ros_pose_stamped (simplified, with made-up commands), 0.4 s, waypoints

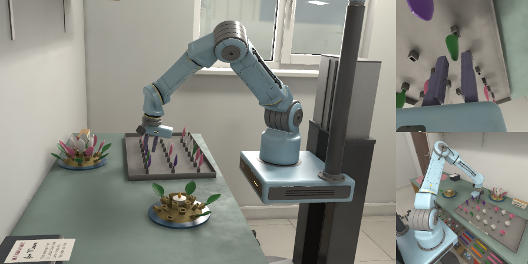R 555 5 82, 16 -4 -99, 97 -17 17, 19. Base. Camera 580 1326 508, -15 -95 -27, -99 14 4
pose: {position: {x: 0.5547, y: 0.0048, z: 0.0821}, orientation: {x: 0.764, y: 0.639, z: 0.048, w: 0.068}}
gripper: {position: 0.0190}
base: {forward: 0.0000, left: 0.0000, turn_left: 0.000}

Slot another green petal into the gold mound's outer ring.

pose: {position: {x: 0.5546, y: 0.0048, z: 0.0612}, orientation: {x: 0.763, y: 0.641, z: 0.048, w: 0.069}}
base: {forward: 0.0000, left: 0.0002, turn_left: 0.000}
